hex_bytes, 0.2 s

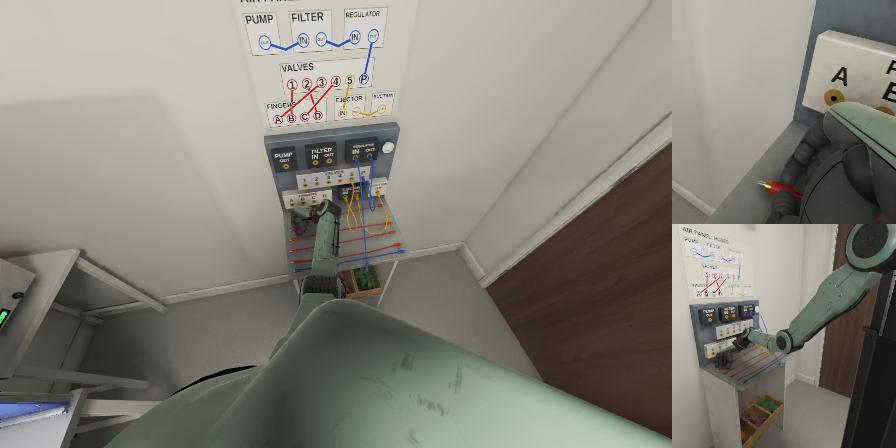R -183 827 615, -42 89 -18, -39 0 92, 0, tips 23 42 127, 25 66 130, 8 52 86, -13 48 76. Base. Head -65 52. Camera 1625, 0 79 62, 100 0 0

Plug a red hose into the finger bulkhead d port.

85D7B376A800800800FFF8007E581F7FA81A81C8017FF7DC8008017DE800800800800800
